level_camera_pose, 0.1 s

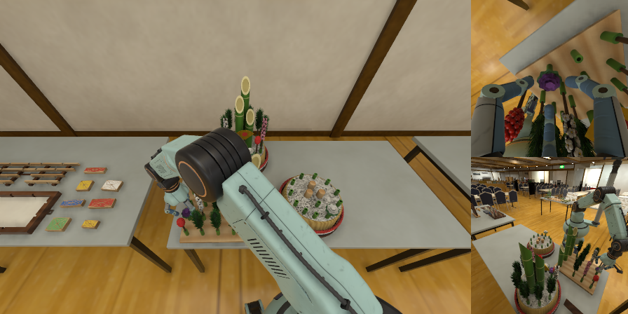R -213 700 349, 14 99 -9, 87 -8 48, 58, tips 0 -37 146, 33 18 146, -32 18 146. Base. Camera 817, 0 73 68, 100 0 0
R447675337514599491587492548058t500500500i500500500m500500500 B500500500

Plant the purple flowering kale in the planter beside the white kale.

R447681337514599491587492548050t500504500i497498500m503498500
